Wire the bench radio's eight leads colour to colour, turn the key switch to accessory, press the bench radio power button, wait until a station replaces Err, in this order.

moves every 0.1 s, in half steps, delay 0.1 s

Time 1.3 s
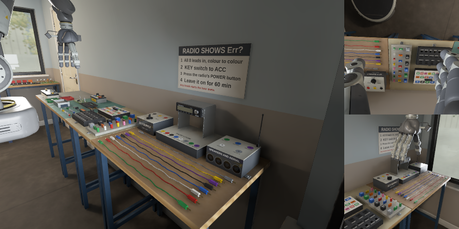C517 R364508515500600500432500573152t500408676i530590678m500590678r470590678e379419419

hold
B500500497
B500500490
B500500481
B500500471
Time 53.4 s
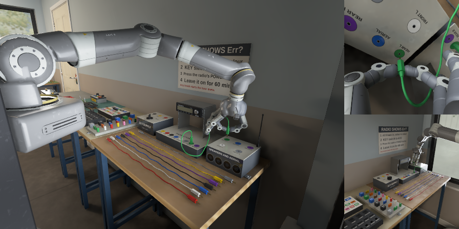C517 R569581459497596527402492518007t500482657i530594676m500513660r470595676e477484438

hold
hold
hold
hold
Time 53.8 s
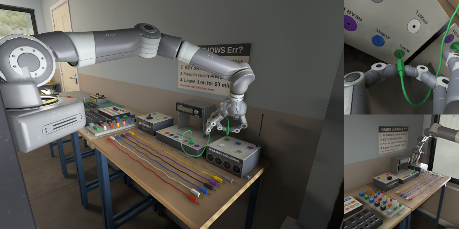C517 R568581459497596527402492518007t500482657i530594676m500513660r470595676e477484438

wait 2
R500504503492502501500
R502510504485500503500
R502512504489500504500
R502510501
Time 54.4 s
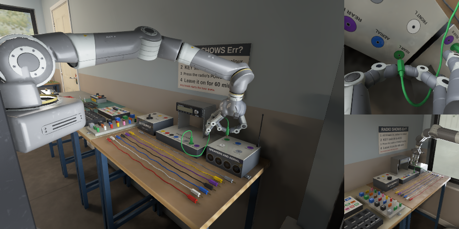C517 R569583460495598520402491519007t500482657i530594676m500513660r470595676e478487438

R501508498
R500508500
R499508502
R500508500
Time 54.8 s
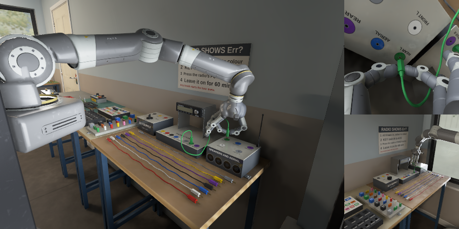C517 R569585459495598520402491519007t500482657i530594676m500513660r470595676e478488437

R500504500
R500502500
hold
hold
hold
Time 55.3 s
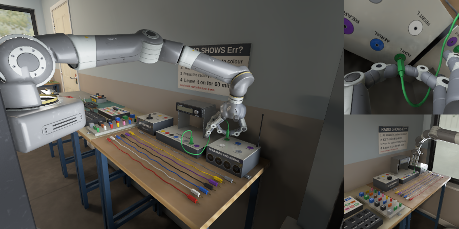C517 R569586459495598520402491519007t500482657i530594676m500513660r470595676e478489437

hold
R500506500t500508497i500502499m500486492r500502499
R500514500t500514493i500505498m500477485r500504498
R500518500t500519489i500503499m500470478r500503499
R499518502i500501500r500501500
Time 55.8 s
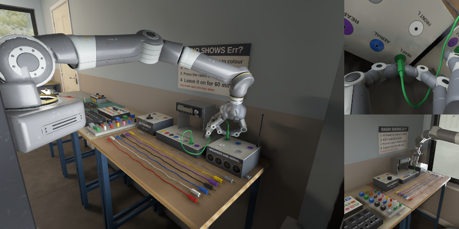C517 R569588459495598520402491520006t500483657i530597675m500513660r470597675e479490437

R497518500t500519489i500498501r500498501
R497522500i500497501
R497524500m500470478r500498501
R497528500
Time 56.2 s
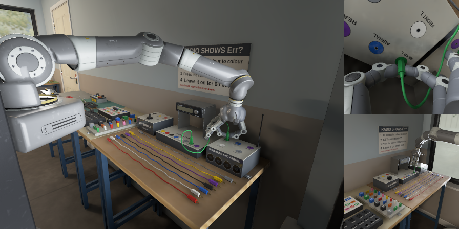C517 R569589459496598520402492519006t500483656i530595676m500513659r470596676e479491437

R497528500
hold
hold
R497520500t500515494i500503499m500473484r500502499
R497512500t500501505i500513494m500492500r500514493
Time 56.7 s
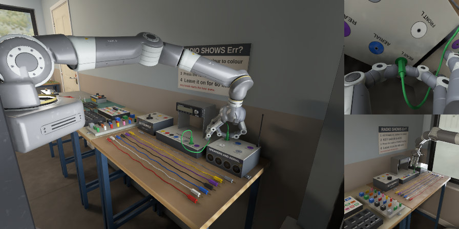C517 R569590459496598520402492519007t500484656i530595676m500514659r470596676e479491437

R497502500t500480513i500522488m500518511r500521487
R497494500t500473513i500521486m500529513r500524484e498500503
R497482498t500472509i500518487m500532510
R495466494m500517504r500510492
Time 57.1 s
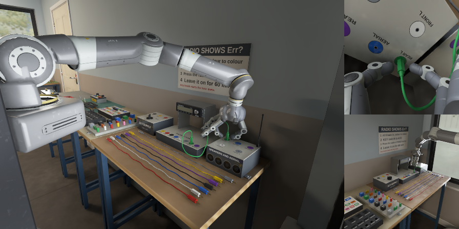C517 R569588459495598520402491519042t500468667i530617664m500533671r470618662e478491438

R494450488t500491501i500509492m500505500
R491432483t500498500i500504496
R484414475t500502499
R478408466499498502500i500502498
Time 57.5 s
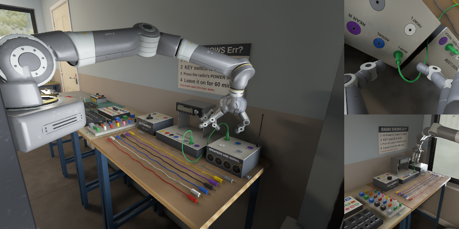C517 R566573456495598520402491520065t500454670i530622660m500543672r470624657e474479439

R469422451497492500500t500501500i500504496
R461446440498488499500
R449480425497480498500e462466516
R438508413494472498500i500503497
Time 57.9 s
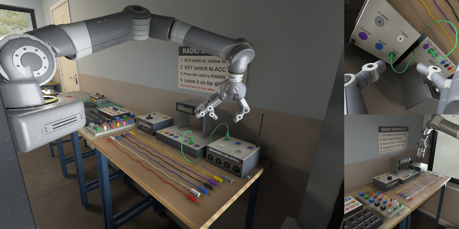C517 R559561445495598519401493513064t500455670i530622660m500543672r470625657e469468440

R433524406492470497500
R432526405492470497500
R430528404492470497500
R430530404492470497500i500503497e477510520
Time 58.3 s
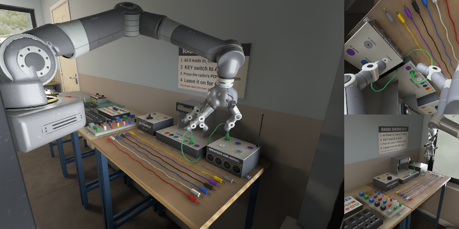C517 R544566424495599514401496490064t500455670i530621660m500543672r470625657e461465444

R432532405492468497500e480516520
R432536408494466495500e485522519
R431540409494464495500i500503497
R430544414491462496500
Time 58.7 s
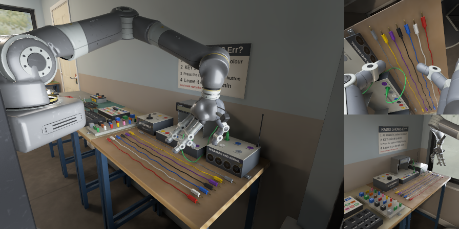C517 R527574400496600508408500462064t500455670i530620661m500543672r470625657e456469449

R430548417491462496500i500503497
R435552417491464496500i500503497e505552514
R452562431494468495500i500503497e516562509
R473574447495474496500i500503497
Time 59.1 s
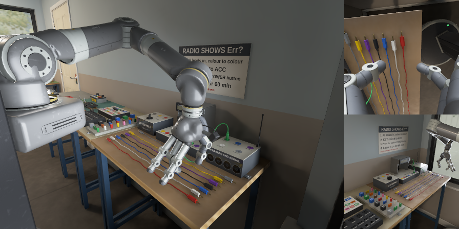C517 R514584384499600503420501440064t500455670i530618663m500543672r470625657e456476452

R496578466494484498500i500503497
R508570483496490499500
R506540495i500505496
R501512498i500506495
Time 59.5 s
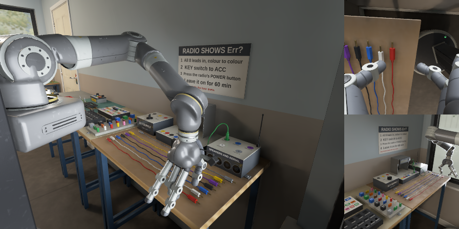C517 R513600378500600500428500431064t500455670i530615665m500543672r470625657e462488451

hold
Ri500505496
Ri500505496
Ri500505496
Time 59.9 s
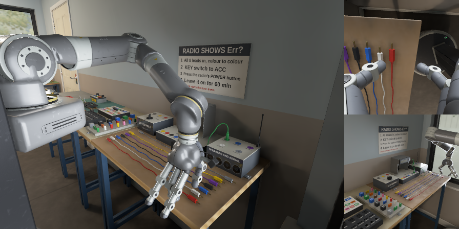C517 R513600378500600500428500431064t500455670i530620661m500543672r470625657e462490451

R498510499i500503497
R497530498
R495540496i500502498
R497536498
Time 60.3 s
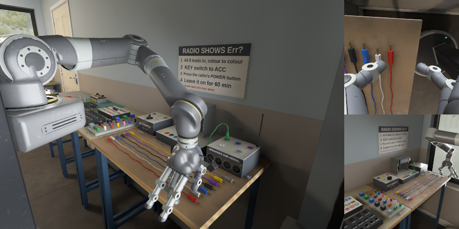C517 R513605377500600500428500431064t500455670i530624658m500543672r470625657e463491451

R497526498e502524501
R492514494500504500500
R483504489500508500500
R473502482500512500500
